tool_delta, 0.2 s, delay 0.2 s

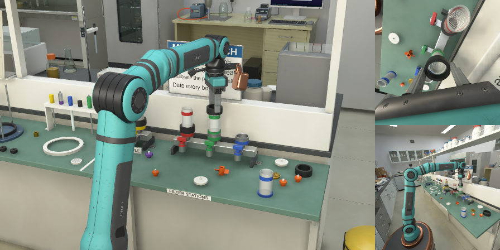R 94 586 1590, 0 100 0, -24 0 97, 59. Camera 796, 0 38 92, 100 1 0

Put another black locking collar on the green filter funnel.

R500500537500500500490
